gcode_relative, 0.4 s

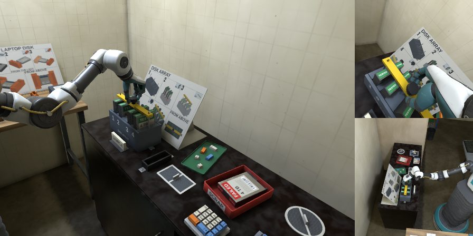R 643 -413 194, -1 0 -100, 99 -16 -1, 40, tips 15 19 124, 24 75 125, 6 75 126, -10 40 66, -21 39 59. Base. Camera -210 -887 638, 84 26 -48, 32 -95 6

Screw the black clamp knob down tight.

G91 G1 X0.5 Y-0.5 Z0.4 A-0.1 B-0.2 C22.5 S21.2
M100 (thumb) 0.5 10.7 -1.5
M100 (index) -0.9 -6.7 -0.5
M100 (middle) 0.0 -8.3 -1.2
